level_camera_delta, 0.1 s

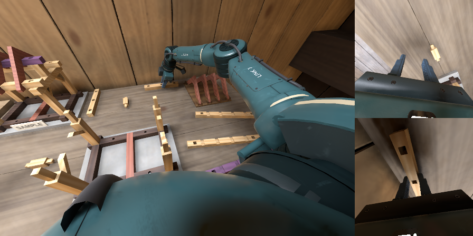R -88 401 643, -31 92 23, 19 30 -94, 25. L -531 308 81, 0 100 0, 50 0 87, 44. Base. Head -30 48. Camera 429, 0 74 67, 100 0 0

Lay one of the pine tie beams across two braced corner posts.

R500499500500500500475 L500500500 B500500500
